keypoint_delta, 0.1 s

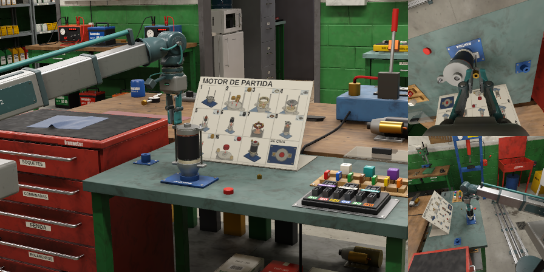R -102 408 2014, 0 100 0, -75 0 66, 12. Base. Camera 1480, -1 22 97, 100 3 0

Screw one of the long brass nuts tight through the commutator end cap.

R500501500510500490487499510 B500500500
